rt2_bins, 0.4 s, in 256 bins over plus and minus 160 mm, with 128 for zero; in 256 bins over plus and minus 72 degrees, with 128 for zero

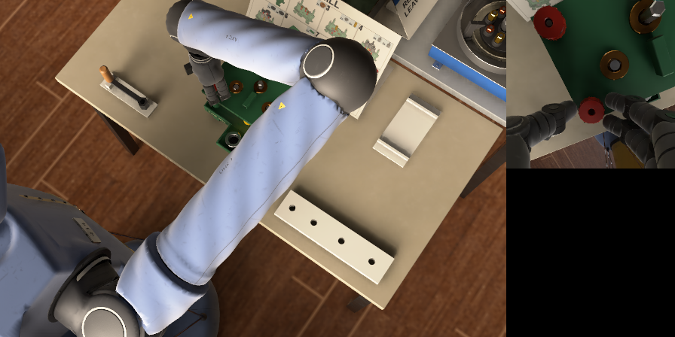R 622 34 980, -1 0 -100, -46 -89 0, 33, tips 0 -28 177, 15 27 178, -15 27 178. Base. Camera 196 -504 2509, 19 20 -96, 59 -81 -5

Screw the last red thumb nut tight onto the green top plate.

0 127 127 128 128 128 202 200 128 128 128 128 128 128 128 128 128 128 128 128
